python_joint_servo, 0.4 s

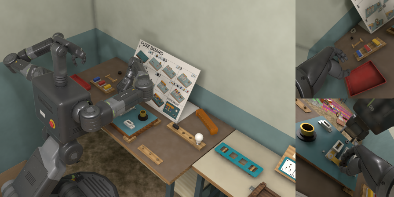R joints 96 3 -96 64 124 -106 -122, 428 14 76, 0 1 -100, -99 -12 0, 21, tips 14 28 125, 24 63 126, 6 65 126, -10 40 66, -21 39 60. L joints 141 103 -113 131 78 -79 29, 363 407 172, 0 0 -100, -100 0 0, 32, tips 15 -23 124, 24 -70 125, 7 -70 125, -10 -40 66, -21 -39 59. Torso joints 223. Base. Camera -507 -1193 1272, 53 58 -62, 74 -67 1
right.servo_j([1.681, 0.044, -1.668, 1.123, 2.156, -1.849, -2.138])
right.gripper.move(0.021)
right.move_thumb(0.014, 0.028, 0.125)
right.move_index(0.024, 0.063, 0.126)
right.move_middle(0.006, 0.065, 0.126)
right.move_ring(-0.010, 0.040, 0.066)
right.move_little(-0.021, 0.039, 0.060)
left.servo_j([2.464, 1.797, -1.975, 2.280, 1.368, -1.387, 0.508])
left.gripper.move(0.032)
left.move_thumb(0.015, -0.023, 0.124)
left.move_index(0.024, -0.070, 0.125)
left.move_middle(0.007, -0.070, 0.125)
left.move_ring(-0.010, -0.040, 0.066)
left.move_little(-0.021, -0.039, 0.059)
torso.move(0.223)
base.move(0.000, 0.000, 0.000)

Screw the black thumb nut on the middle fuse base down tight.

right.servo_j([1.682, 0.043, -1.669, 1.121, 2.156, -1.847, -2.127])
right.gripper.move(0.004)
right.move_thumb(0.016, 0.039, 0.123)
right.move_index(0.023, 0.058, 0.125)
right.move_middle(0.006, 0.060, 0.124)
right.move_ring(-0.010, 0.040, 0.064)
right.move_little(-0.021, 0.039, 0.058)
left.servo_j([2.464, 1.798, -1.975, 2.279, 1.368, -1.387, 0.507])
